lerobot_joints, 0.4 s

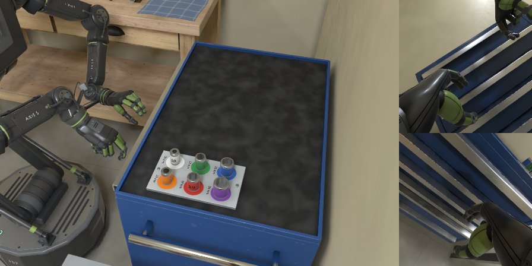R joints 77 38 -97 113 36 -73 84, 482 -103 818, 0 0 -100, 100 4 0, 63, tips 15 8 125, 23 86 125, 6 86 126, -10 40 66, -21 39 60. L joints 41 45 -107 96 -77 -72 135, 463 151 740, 83 -23 -51, -48 15 -86, 63, tips 15 -7 125, 24 -85 125, 6 -86 125, -10 -40 66, -21 -39 60. Torso joints 373. Base. Camera 961 -797 1674, -19 69 -70, 96 27 0
{"right_j1.pos": 76.9, "right_j2.pos": 38.0, "right_j3.pos": -97.4, "right_j4.pos": 113.4, "right_j5.pos": 36.5, "right_j6.pos": -73.1, "right_j7.pos": 84.2, "right_grip.pos": 66, "right_thumb_x.pos": 15.1, "right_thumb_y.pos": 7.6, "right_thumb_z.pos": 124.7, "right_index_x.pos": 23.4, "right_index_y.pos": 85.7, "right_index_z.pos": 125.3, "right_middle_x.pos": 6.3, "right_middle_y.pos": 85.6, "right_middle_z.pos": 125.5, "right_ring_x.pos": -9.7, "right_ring_y.pos": 40.2, "right_ring_z.pos": 66.1, "right_little_x.pos": -21.2, "right_little_y.pos": 38.8, "right_little_z.pos": 59.6, "left_j1.pos": 41.0, "left_j2.pos": 45.3, "left_j3.pos": -106.6, "left_j4.pos": 96.2, "left_j5.pos": -76.7, "left_j6.pos": -72.5, "left_j7.pos": 134.8, "left_grip.pos": 66, "left_thumb_x.pos": 14.8, "left_thumb_y.pos": -7.5, "left_thumb_z.pos": 124.5, "left_index_x.pos": 23.5, "left_index_y.pos": -85.5, "left_index_z.pos": 125.3, "left_middle_x.pos": 5.9, "left_middle_y.pos": -85.7, "left_middle_z.pos": 125.2, "left_ring_x.pos": -10.0, "left_ring_y.pos": -40.0, "left_ring_z.pos": 66.3, "left_little_x.pos": -21.1, "left_little_y.pos": -39.1, "left_little_z.pos": 59.6, "t1.pos": 373.4, "forward.pos": 0.0, "left.pos": 0.0, "turn_left.pos": 0.0}

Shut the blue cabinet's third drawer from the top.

{"done": true}
